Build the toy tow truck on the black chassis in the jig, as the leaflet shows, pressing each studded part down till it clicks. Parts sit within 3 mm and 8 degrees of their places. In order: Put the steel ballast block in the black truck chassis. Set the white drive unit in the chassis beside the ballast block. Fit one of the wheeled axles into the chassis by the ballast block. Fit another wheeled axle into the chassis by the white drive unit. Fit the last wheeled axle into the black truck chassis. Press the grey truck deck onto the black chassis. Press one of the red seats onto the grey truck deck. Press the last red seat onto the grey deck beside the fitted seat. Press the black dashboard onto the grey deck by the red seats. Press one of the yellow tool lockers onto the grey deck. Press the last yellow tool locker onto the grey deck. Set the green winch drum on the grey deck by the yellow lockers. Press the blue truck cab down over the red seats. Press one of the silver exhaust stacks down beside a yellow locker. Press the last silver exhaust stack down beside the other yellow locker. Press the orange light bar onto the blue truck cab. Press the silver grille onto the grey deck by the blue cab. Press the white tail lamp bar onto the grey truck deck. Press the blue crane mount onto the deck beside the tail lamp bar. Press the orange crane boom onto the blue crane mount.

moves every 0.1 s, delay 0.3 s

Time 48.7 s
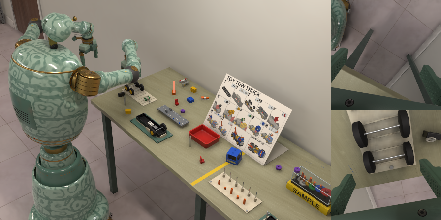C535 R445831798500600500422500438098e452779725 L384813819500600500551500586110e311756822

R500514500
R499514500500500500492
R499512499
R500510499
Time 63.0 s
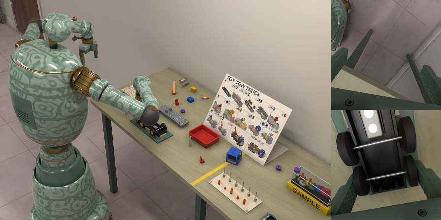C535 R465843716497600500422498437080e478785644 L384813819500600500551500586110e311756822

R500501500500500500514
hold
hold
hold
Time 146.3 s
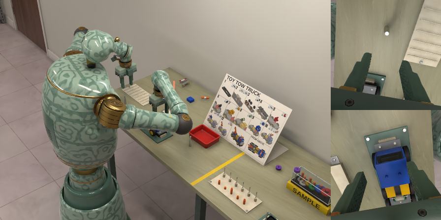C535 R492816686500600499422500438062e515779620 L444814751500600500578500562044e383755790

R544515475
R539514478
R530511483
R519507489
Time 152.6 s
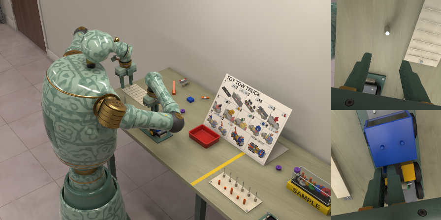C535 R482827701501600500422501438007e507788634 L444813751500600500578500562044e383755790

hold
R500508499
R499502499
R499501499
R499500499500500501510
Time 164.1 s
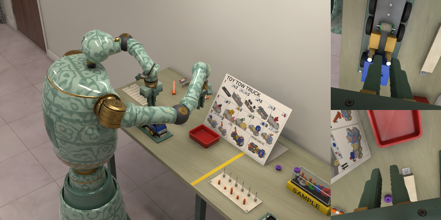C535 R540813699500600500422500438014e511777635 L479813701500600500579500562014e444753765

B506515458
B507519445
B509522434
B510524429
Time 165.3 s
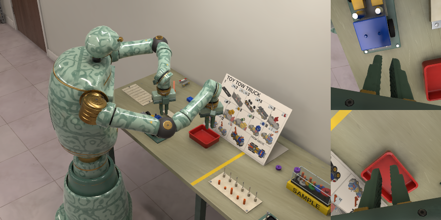C535 R549813656500600500403500478014e497777611 L495813684500600500598500522014e489753757

hold
hold
hold
hold
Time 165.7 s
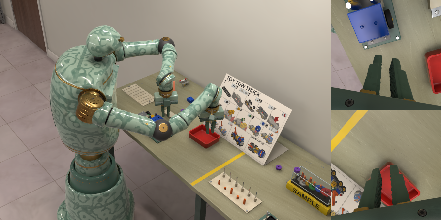C535 R549813649500600500401500484014e492777607 L497813681500600500599500515014e498753753

hold
L504497507500502500540
L509496516500503500540
L517499529500504500534
L523503539500504500500
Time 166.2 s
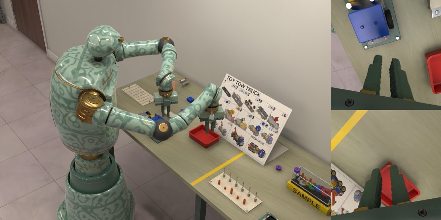C535 R549813650500600500401500484014e493777607 L497813681500600500599500515014e497753753

L527506544500503500500
L528507545500503500500
L528508545500504500500
L528509545501504499500
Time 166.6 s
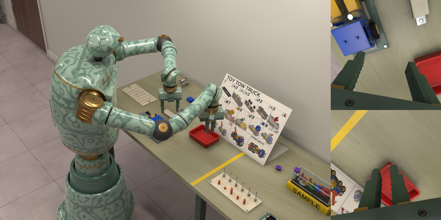C535 R549813650500600500401500484014e493777607 L504813692500600500599500510062e494754764

L528509546501504499500
L528509546500504500500
L528509546500504500500
L528509545500503499500
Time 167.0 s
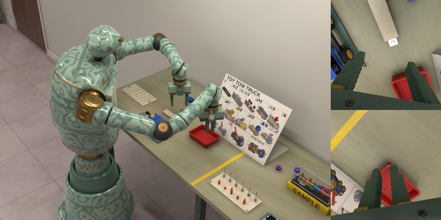C535 R549813650500600500401500484014e493777607 L516816710500600500600500505062e487759777

L528509545501503499500
L528509545501504499500
L528510545500504500500
L528510545500504500500
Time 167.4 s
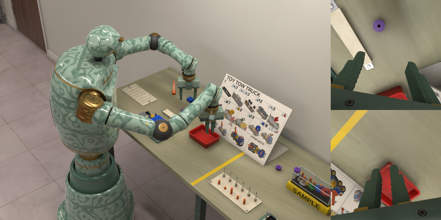C535 R549813650500600500401500484014e493777607 L529821729500600500600500499062e481762785

L528511545500504499500
L528512543500503499500
L526515540501503499500
L523517534501504499500
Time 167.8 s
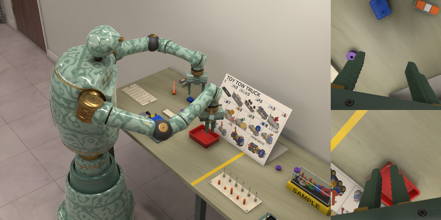C535 R549813650500600500401500484014e493777607 L541825749499600500600501494062e479765787

L516517523
L509513512500502499500
L504508504
hold
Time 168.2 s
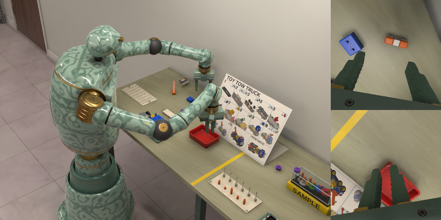C535 R549813650500600500401500484014e493777607 L552831766499600500599501488062e482769783

hold
hold
hold
hold
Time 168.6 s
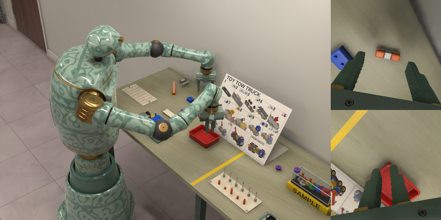C535 R549813650500600500401500484014e493777607 L554836769499600500599501487062e483771780

L500498499
hold
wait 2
L501510497
L503520494
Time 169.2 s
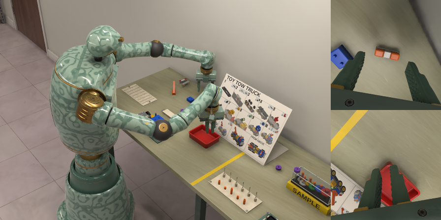C535 R549813650500600500401500484014e493777607 L555835769500600500599500487062e483771780

L502524496
L501521498500501500492
L499515500
L499510500501500499500
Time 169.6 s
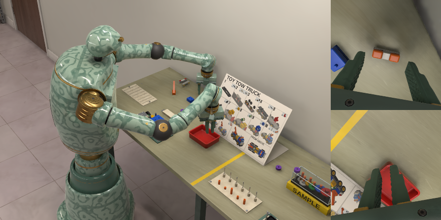C535 R549813650500600500401500484014e493777607 L555841767500600500599500487062e484773778

L499506501
L500503500
hold
hold
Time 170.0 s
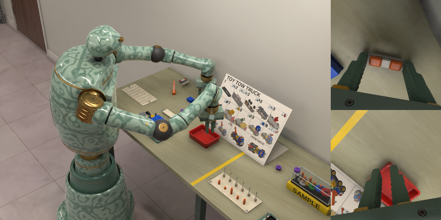C535 R549813650500600500401500484014e493777607 L555847767500600500599500486054e485776775

L499499500500500500460
L499499500500500500460
L499499500500500500460
L500499500500500500490
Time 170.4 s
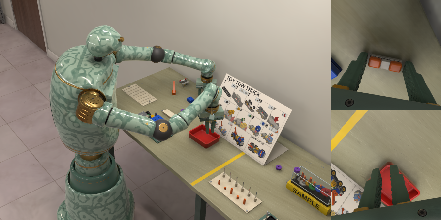C535 R549813650500600500401500484014e493777607 L556847767500600500599500486054e485777775

L500499500500500500490
L500499500500500500490
hold
hold
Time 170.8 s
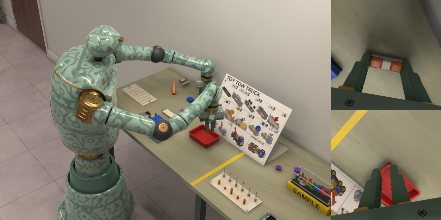C535 R549813650500600500401500484014e493777607 L556847767500600500599500486045e485777775

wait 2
L499490499500498500500
L497479498500496500500
L493467493500494500500
L487462485499492500500
L479463475499490500500
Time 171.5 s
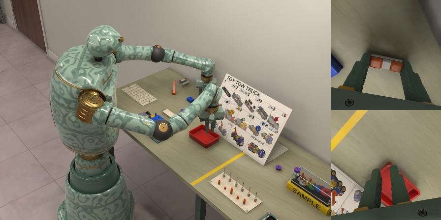C535 R549813650500600500401500484014e493777607 L555845767500600500599500488045e485776776

L472470468499490501500
L468477463500490501500
L466484461500490501500e494487510
L466489459499490501500
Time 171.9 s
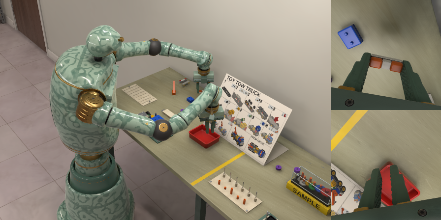C535 R549813650500600500401500484014e493777607 L549830759501600500600499500045e481770784

L465492459499490501500
L465493459500490501500
L465493458499490501500
L464494457499489501500
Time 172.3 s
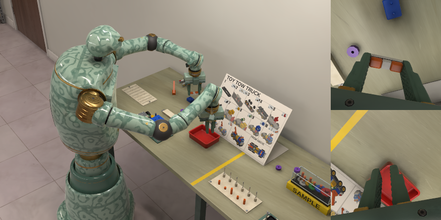C535 R549813650500600500401500484014e493777607 L535824743501600500599499515045e477765789

L465494458499489501500
L465494458500490501500
L465494458500490500500
L465494459500490500500
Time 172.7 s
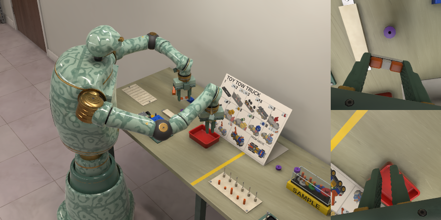C535 R549813650500600500401500484014e493777607 L520821727501600500596499530045e479763788

L466494459499490501500
L465494458499490501500
L466495459499490500500
L467497462500490500500
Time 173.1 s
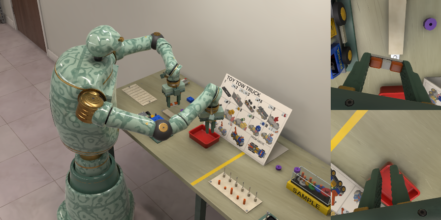C535 R549813650500600500401500484014e493777607 L505819710501600501590499543045e485759781

L471499466500490501500
L478501474499492501500
L486504484499495500500
L493503493499497500500
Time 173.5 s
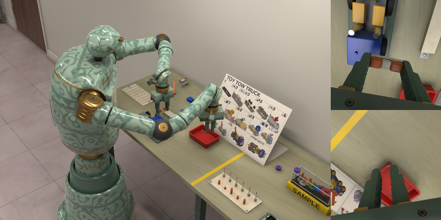C535 R549813650500600500401500484014e493777607 L491817694501600501583499556045e492755768

hold
hold
hold
hold
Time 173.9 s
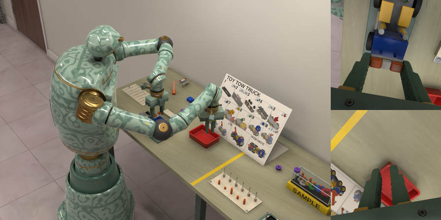C535 R549813650500600500401500484014e493777607 L486819688500600500579500562045e496754760

hold
L500500500
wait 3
L499503502501500500500
L499507504
L499508503
L499506502
L499505501
